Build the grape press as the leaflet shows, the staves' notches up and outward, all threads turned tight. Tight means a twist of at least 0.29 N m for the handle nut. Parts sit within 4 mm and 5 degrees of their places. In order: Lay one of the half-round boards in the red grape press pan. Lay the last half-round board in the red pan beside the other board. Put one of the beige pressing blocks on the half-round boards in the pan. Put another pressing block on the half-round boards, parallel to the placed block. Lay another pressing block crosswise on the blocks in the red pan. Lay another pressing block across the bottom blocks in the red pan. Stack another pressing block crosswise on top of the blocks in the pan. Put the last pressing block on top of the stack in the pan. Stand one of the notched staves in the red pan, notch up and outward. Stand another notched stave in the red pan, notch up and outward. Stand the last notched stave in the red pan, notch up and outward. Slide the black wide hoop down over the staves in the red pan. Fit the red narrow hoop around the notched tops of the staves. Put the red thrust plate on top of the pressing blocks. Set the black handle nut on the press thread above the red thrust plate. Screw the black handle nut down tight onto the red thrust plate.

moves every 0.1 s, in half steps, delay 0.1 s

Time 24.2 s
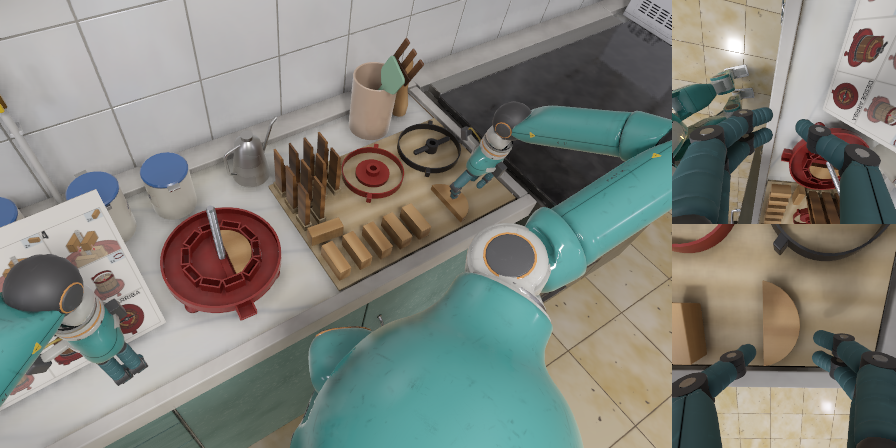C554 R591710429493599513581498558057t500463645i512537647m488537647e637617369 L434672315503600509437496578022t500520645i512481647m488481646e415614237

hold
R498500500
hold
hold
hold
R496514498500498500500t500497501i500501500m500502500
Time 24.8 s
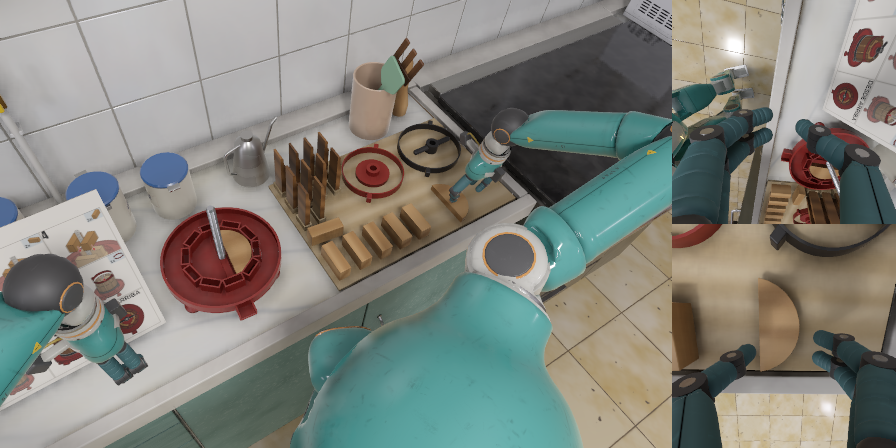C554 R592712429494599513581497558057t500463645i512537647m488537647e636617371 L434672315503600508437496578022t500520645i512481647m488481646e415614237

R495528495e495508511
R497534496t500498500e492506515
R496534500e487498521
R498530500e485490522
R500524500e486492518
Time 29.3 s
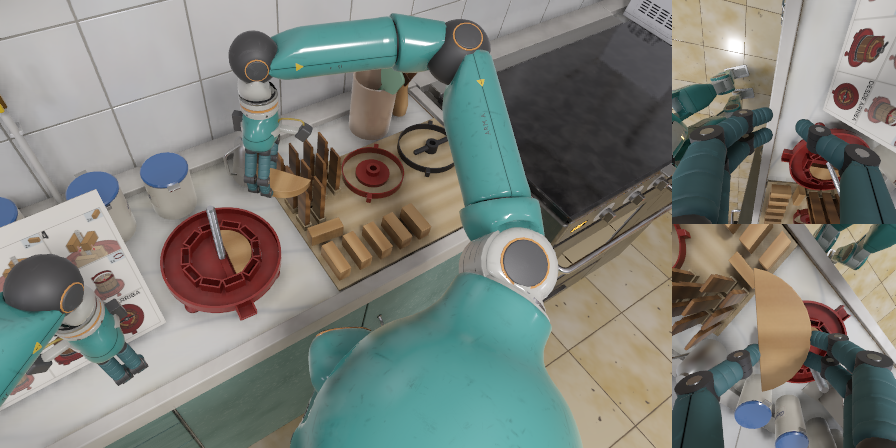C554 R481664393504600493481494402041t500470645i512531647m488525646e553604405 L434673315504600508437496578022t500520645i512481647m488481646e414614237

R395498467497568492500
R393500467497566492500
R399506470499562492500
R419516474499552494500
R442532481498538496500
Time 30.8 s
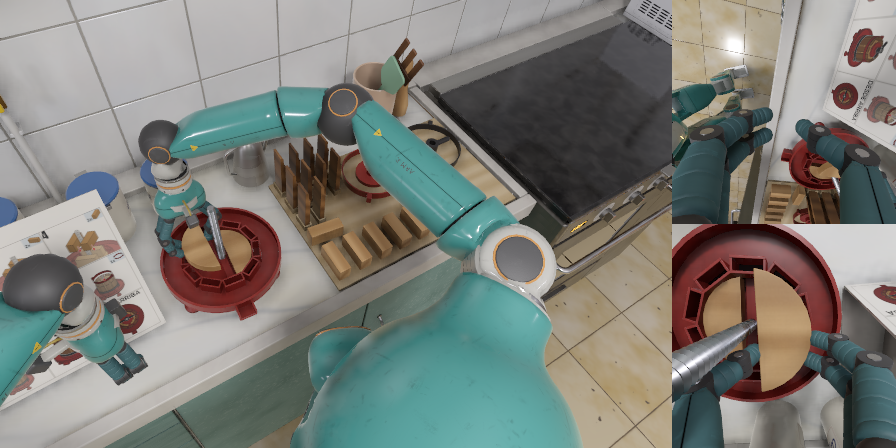C554 R444700382507599486416498446041t500470645i512531647m488525646e513623391 L434672315503600508437496578022t500520645i512481647m488481646e415614237

hold
hold
R507510505498504502500
R513520508498508502500
R513524508498510500500
R509518505498506500500
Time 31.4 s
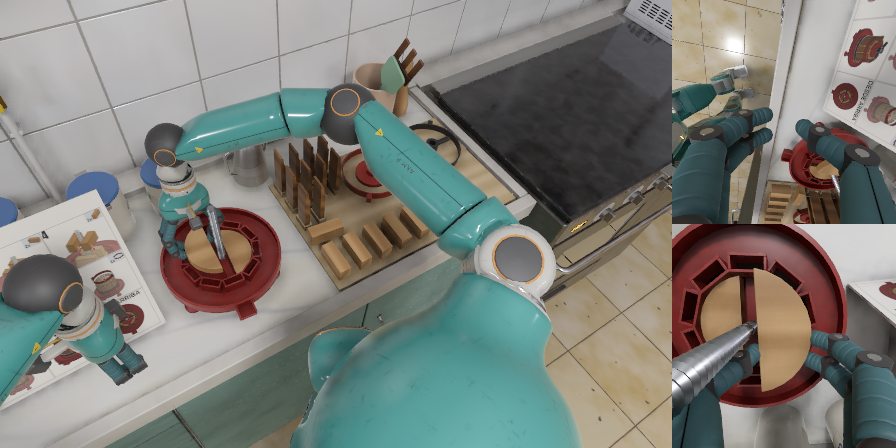C554 R446702382506599485414497449041t500470645i512531647m488525646e515625393 L434672315504600508437496578022t500520645i512481647m488481646e415614237

R504518502
R502516500
hold
hold
hold
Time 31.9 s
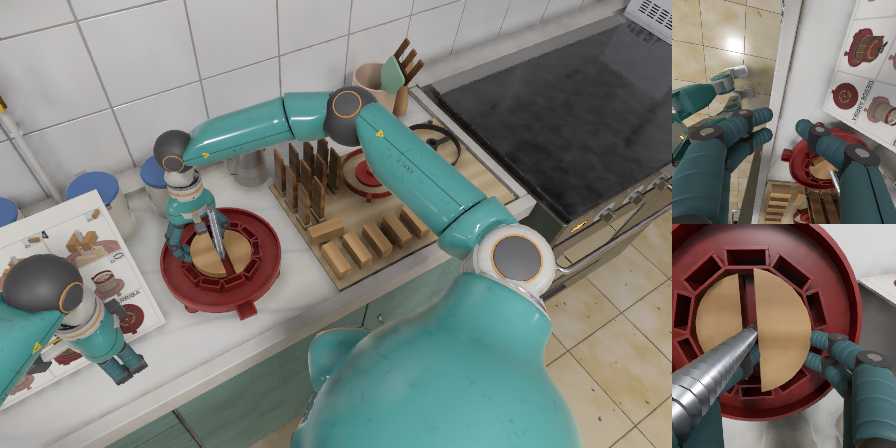C554 R447707383505599484413497451041t500470645i512531647m488525646e516627394 L434672315503600508437496578022t500520645i512481647m488481646e415614237

Rt500520494i500479494m500488497
Rt500507499i500493499m500496500
Rt500499500i500501500m500501500
Rt500498500i500502500m500502500
Rt500497500i500503500m500503500
Rt500496500i500504500m500504500
Rt500495500i500504500m500509500
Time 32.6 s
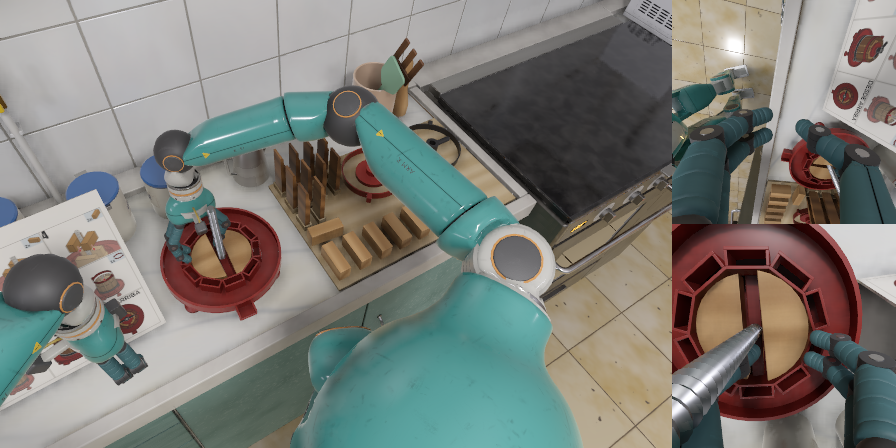C554 R447706383505599484413497451047t500467645i512534647m488528646e516627394 L434672315503600508437496578022t500520645i512481647m488481646e415614237

Rt500496500
Rt500497500
hold
R500498500
R500484500
R500470500
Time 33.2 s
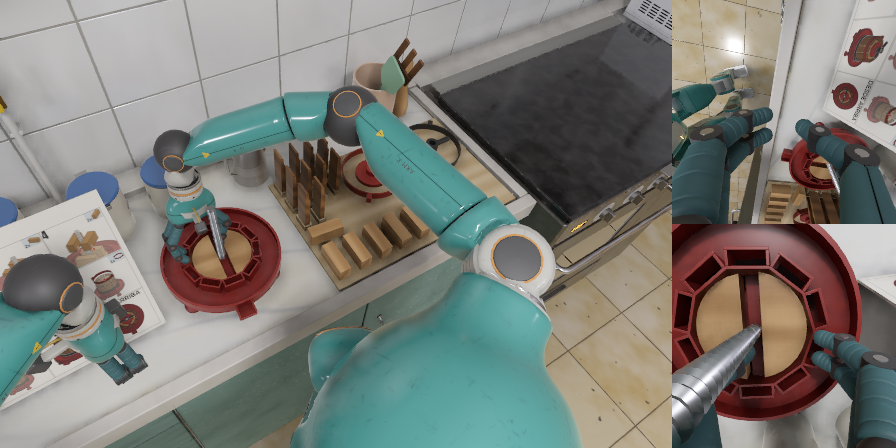C554 R447706383505599484413497451058t500462645i512537647m488536646e516627394 L434672315503600508437496578022t500520645i512481647m488481646e415614237

R500466500
R500470500
R500480500
hold
hold
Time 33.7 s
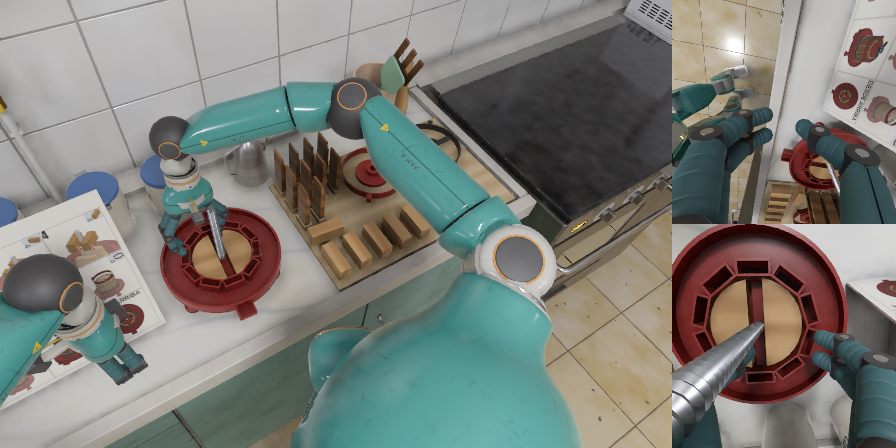C554 R447699383505599484413497451058t500462645i512537647m488536646e517623394 L434672315503600508437496578022t500520645i512481647m488481646e415614237

hold
R500482500t500508500i500491499m500492500
R502462504t500503500i500497499m500498500
R506450517t500512498i500491498m500491499
R514454536t500505500i500495500m500495500
R525474559502500498500t500504501
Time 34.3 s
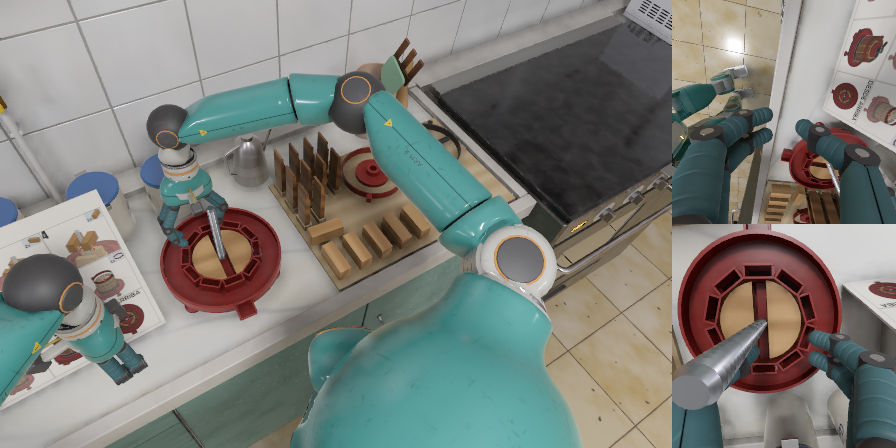C554 R447694384505599485413497451049t500466645i512532646m488533646e518619394 L434672315503600508437496578022t500520645i512481647m488481646e415614237

R537496575t500501500i500499500
R559514562502500496500t500512497i500492498m500492498
R580522540505498495500t500501500i500498500m500499500
R593524511505498495500t500504500i500496500m500496500
R600524492505498495500t500495501i500502501m500502501
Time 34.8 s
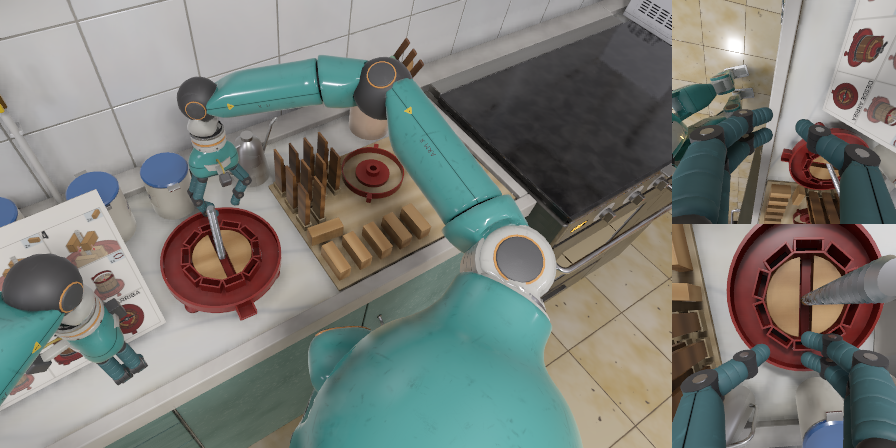C554 R461692399508599487413500450029t500478644i512524645m488524645e529618401 L434673315504600508437496578022t500520645i512481647m488481646e415614237

R603524482505498495500t500496501i500502501e578476524
R603526478505498495500e574478519
R602526476505498495500
R602528476503498492500
R599522480503498494500
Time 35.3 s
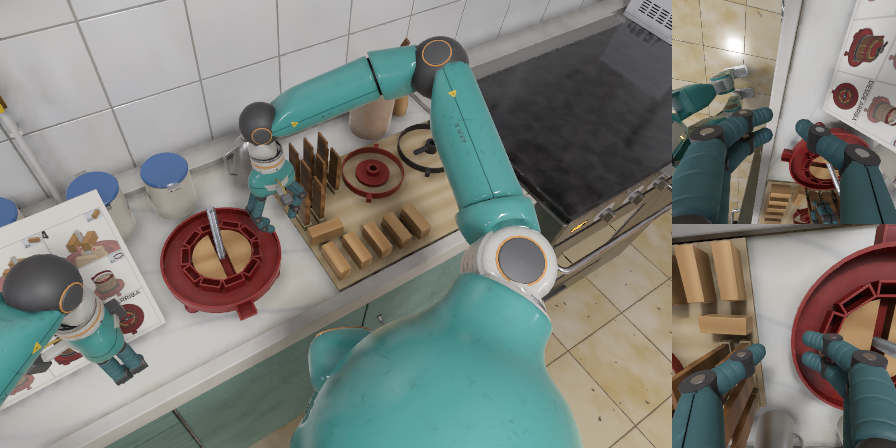C554 R489699395512599492414506449036t500473645i512526647m488526646e550613408 L434673315504600508437496578022t500520645i512481647m488481646e415614237

R595524479503498494500
R579524481503498494500
R556524487
R529528493500500496500
R510530499
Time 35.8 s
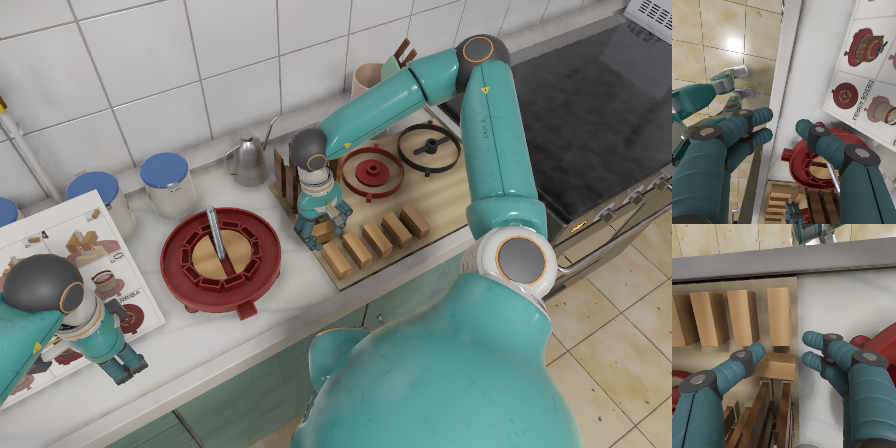C554 R511705390516598494415511448037t500473645i512526647m488526646e566613410 L434672315503600509437496578022t500520645i512481647m488481646e415614237

R502522500
hold
hold
hold
R500514502
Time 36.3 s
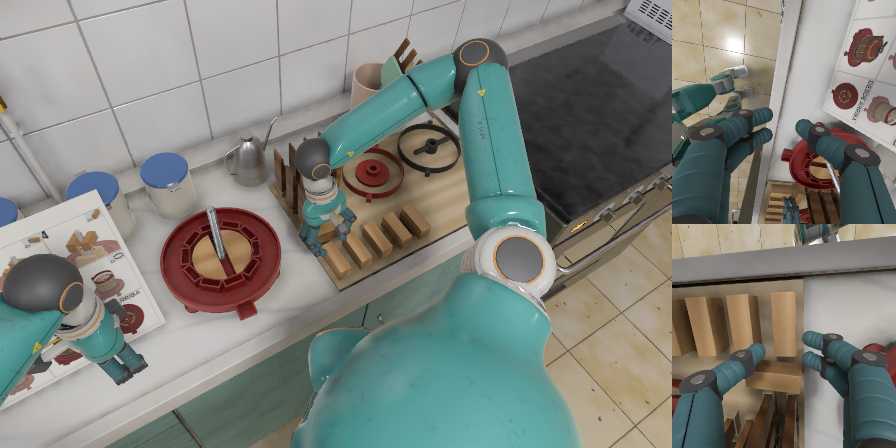C554 R513709390518598494415512448037t500473645i512526647m488526646e565615410 L434672315503600508437496578022t500520645i512481647m488481646e415614237

R500528502500498502500e490506501
R500534502
R500530502
R502528500
R500522500
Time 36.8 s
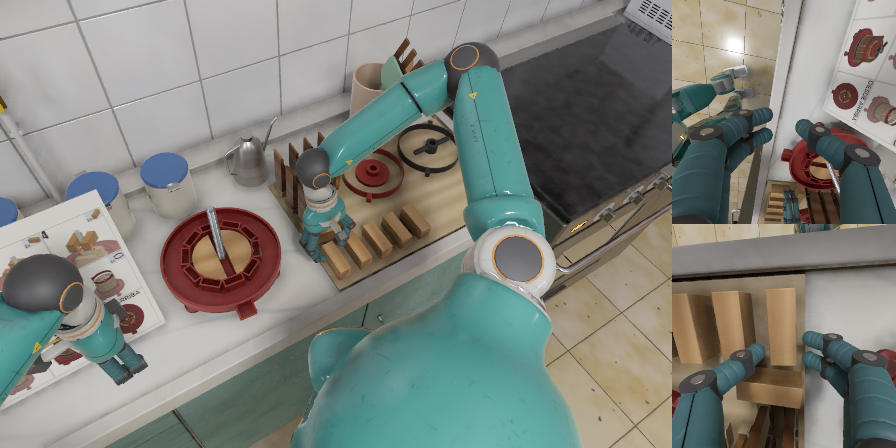C554 R513716390517598494416512447037t500473645i512526647m488526646e563617411 L434672315503600508437496578022t500520645i512481647m488481646e415614237

R498512500
R500504500
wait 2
Rt500505500i500495500m500496500
hold
Rt500505500i500495500m500496500
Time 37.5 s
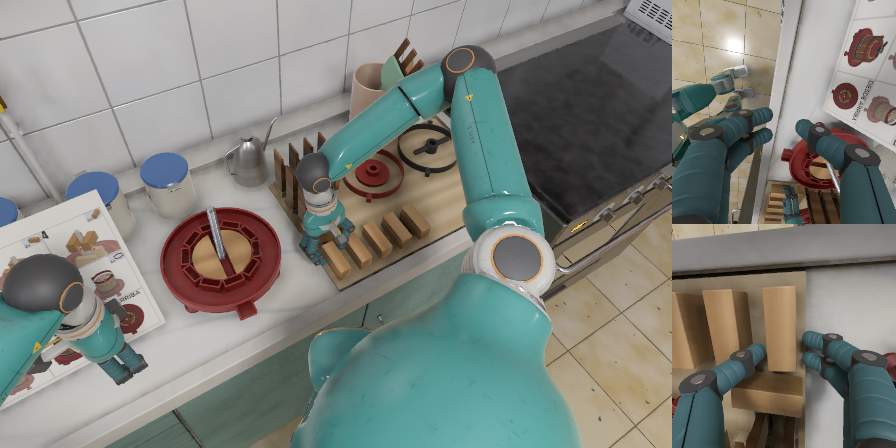C554 R513718390517598494416511447035t500473645i512525647m488525646e562618411 L434672315503600508437496578022t500520645i512481647m488481646e415614237

Rt500505500i500495500m500496500
Rt500505500i500495500m500496500
Rt500499500i500499500m500499500
Rt500510496i500493497m500494498
Rt500520491i500485494m500486495
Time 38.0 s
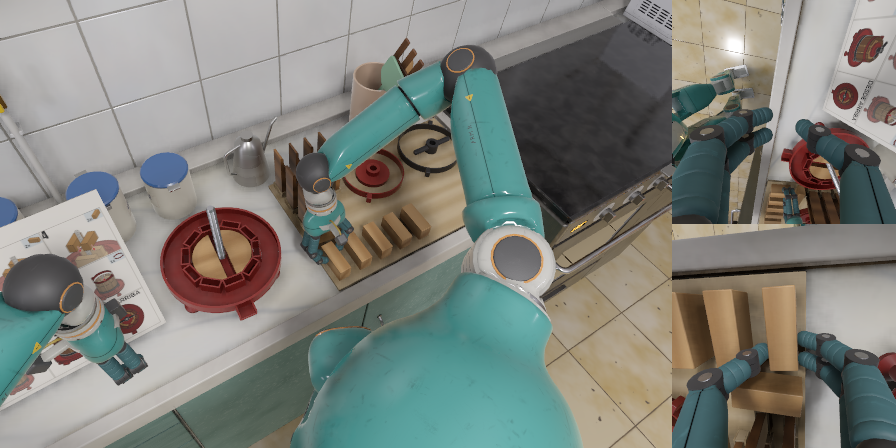C554 R513718390517598494416511447026t500478646i512520647m488521647e562618411 L434672315503600508437496578022t500520645i512481647m488481646e415614237

Rt500527487i500480492m500481493
Rt500525488
R500490500t500524489i500479492m500480493
R500472500
R495460495500496500500
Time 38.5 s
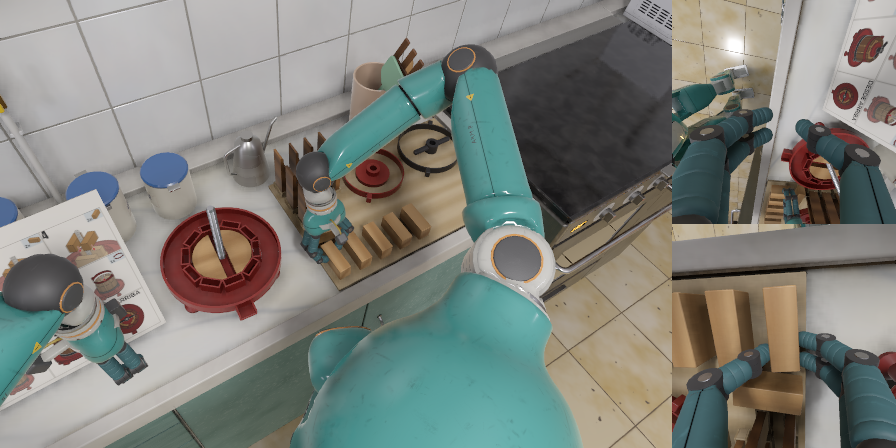C554 R513717390517598495416511447022t500481644i512520646m488520646e562618411 L434672315503600508437496578022t500520645i512481647m488481646e415614237

R489458491500488500500
R474454481500478502500
R457442469500466504500
R447430459502454504500
R443422453502448502500
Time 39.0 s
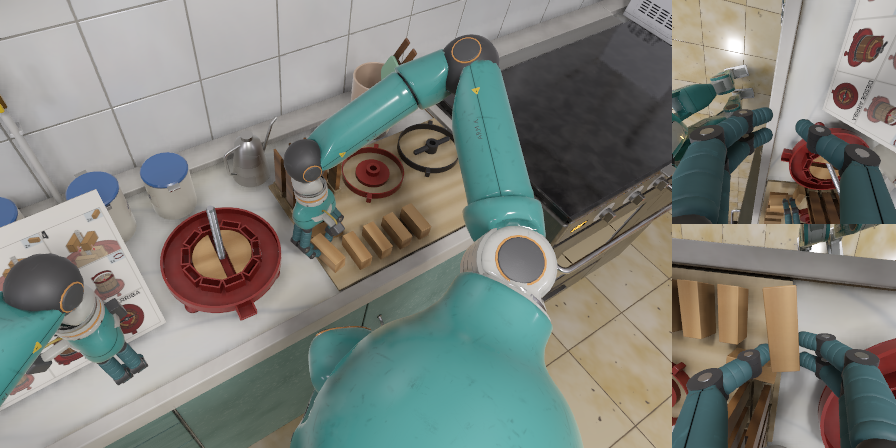C554 R506703385515599498428510431022t500481644i512520646m488520646e561613409 L434672315503600508437496578022t500520645i512481647m488481646e415614237

R441422453500448502500e447460475
R439422452500448502500
R437420452502448502500
R439420454502448502500
R437426458502446500500
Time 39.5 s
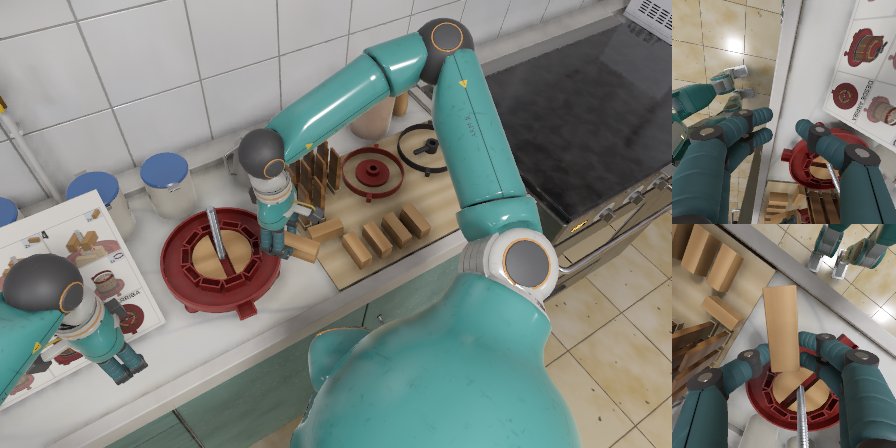C554 R489682373513599506469510405022t500481644i512520646m488520646e547603403 L434672315503600508437496578022t500520645i512481647m488481646e415614237

R430430465502444498500
R420442480502440498500
R407460501504438498500
R407480517504440497500
R416498526504446497500
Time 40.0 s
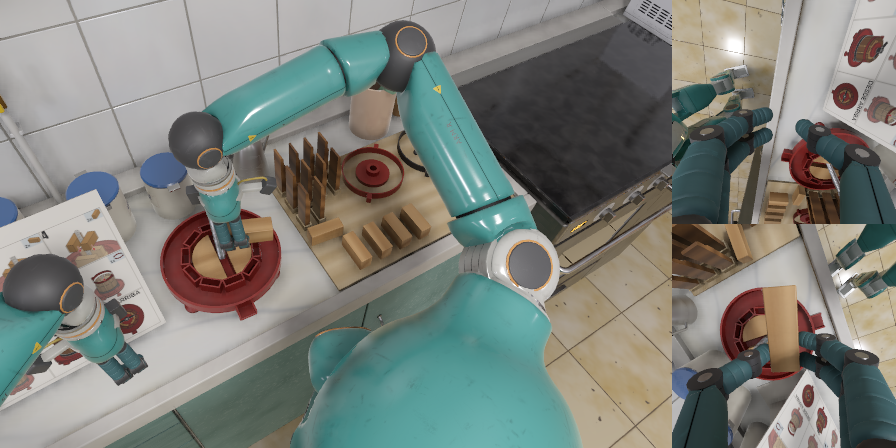C554 R467667368509599514523512403022t500481644i512520646m488520646e530599393 L434672315503600508437496578022t500520645i512481647m488481646e415614237

R436524527504460498500
R462552518502476498500e471528492
R483578508e478534499
R494596503500496500500
R498596502
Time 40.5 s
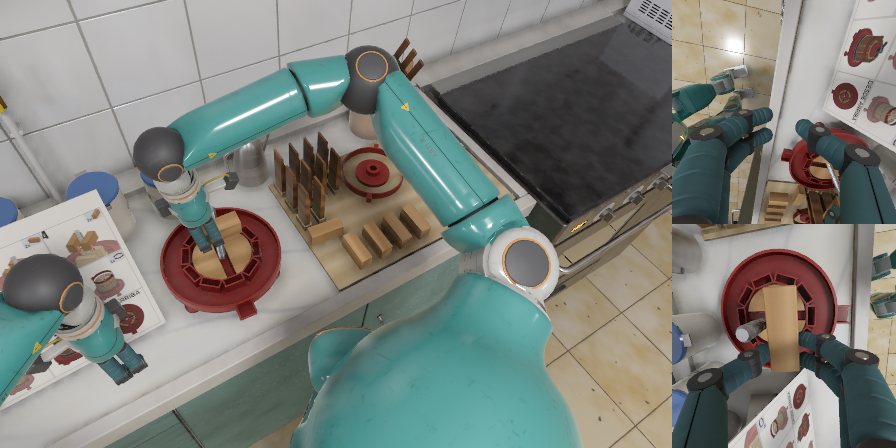C554 R455679373508598518547512413022t500481644i512520646m488520646e519606390 L434672315503600508437495578022t500520645i512481647m488481646e415614237

R500580500500500502500
R500556498
R500542498
R500528500
Rt500523490m500480491
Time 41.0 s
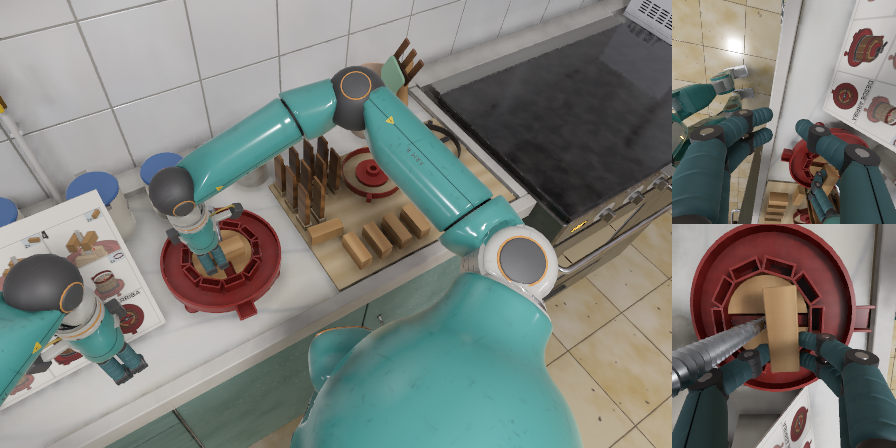C554 R455697373507598518548513413022t500481644i512520646m488520646e516616391 L434672315503600508437496578022t500520645i512481647m488481646e415614237

R500502500
hold
hold
R500512504498502498500
R497522508495504495500
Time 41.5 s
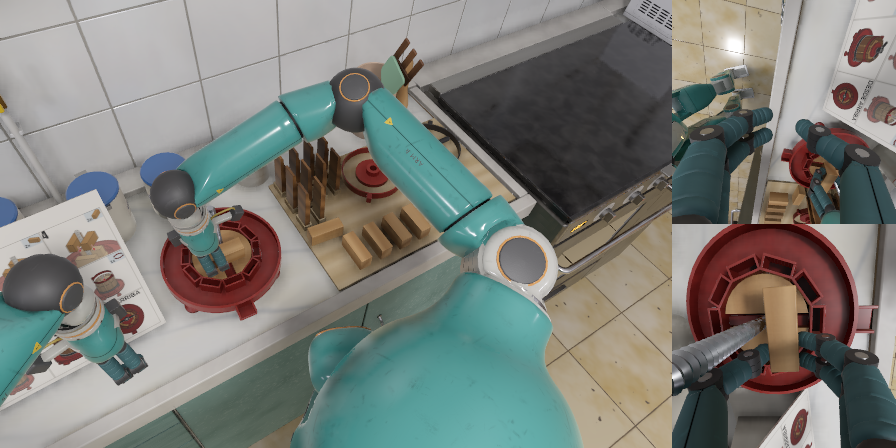C554 R455697373507598518548513413022t500481644i512519646m488520646e516617391 L434672315503600508437496578022t500520645i512481647m488481646e415614237

R497528510493506495500
R497522508494504497500
R500518504
R500512500
R500506500500502500500
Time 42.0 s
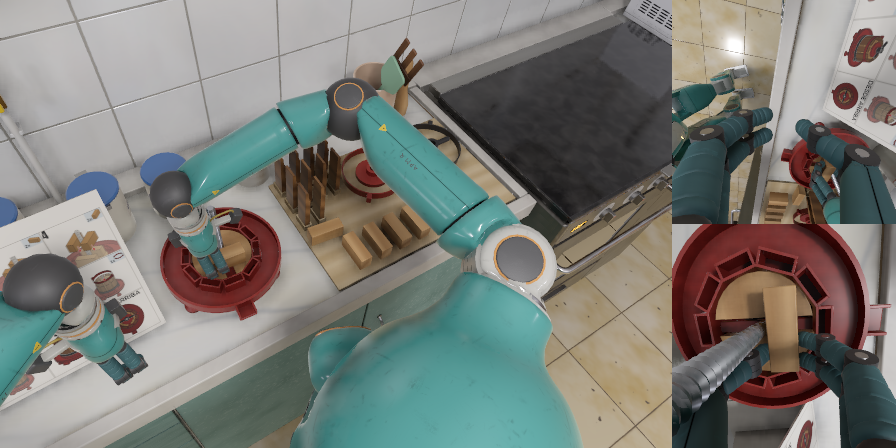C554 R455704374510599513545507411022t500481644i512519646m488520646e515622392 L434672315503600508437496578022t500520645i512481647m488481646e415614237

R500502500
R500502500500500500500
hold
Rt500518493i500484494m500485495
Rt500506498i500494498m500495498
Rt500499500i500501500m500501500
Rt500498500i500502500m500502500
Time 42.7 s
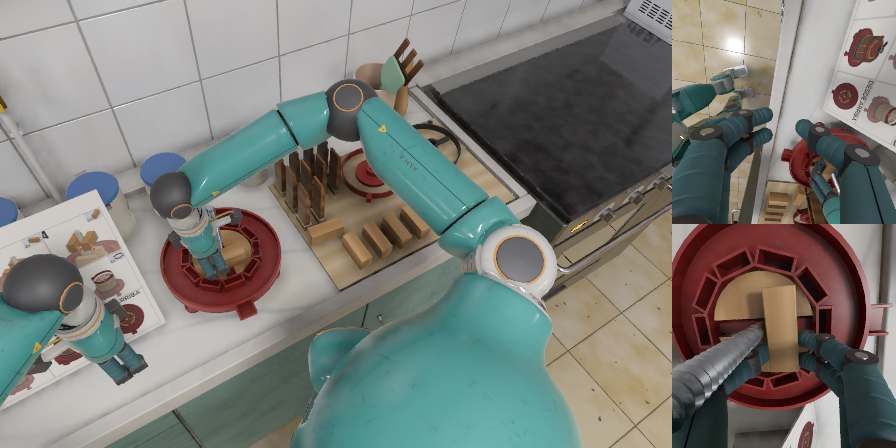C554 R455704374511599513545507411023t500480645i512519646m488520646e515622392 L434672315503600508437496578022t500520645i512481647m488481646e415614237

Ri500502500m500502500
hold
R500498500
R500482500
R500460500
